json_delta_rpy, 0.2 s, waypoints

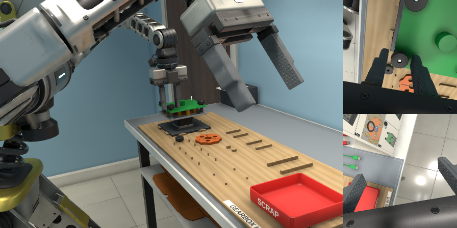R 470 -514 289, 37 -41 -83, -74 -67 0, 110. L 396 175 106, 0 0 -100, 96 28 0, 34. Base. Camera 328 -906 378, 6 96 -27, 99 -8 -8

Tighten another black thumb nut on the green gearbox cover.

{"right": {"position": {"x": 0.0, "y": 0.0, "z": 0.1}, "rotation": {"roll": 0.1, "pitch": 0.1, "yaw": 0.1}}, "left": {"position": {"x": -0.5, "y": 0.0, "z": 1.2}, "rotation": {"roll": 0.1, "pitch": -0.1, "yaw": -0.1}, "grip": 0.13}, "base": {"forward": 0.4, "left": 0.0, "turn_left": 0.0}}
